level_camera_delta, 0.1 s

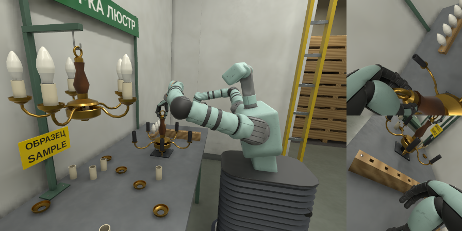R 162 378 1418, 0 100 0, -71 0 -71, 46, tips 13 10 105, 20 68 105, 5 68 106. L -60 258 1019, 0 100 0, 85 0 -52, 17, tips 13 -25 104, 20 -56 105, 4 -53 105. Base. Camera 498, 0 24 97, 100 -2 0

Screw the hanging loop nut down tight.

R500500500500500500501t500499500i500500500m500500500 L501500501500548500485t501482494i499513496m500510496
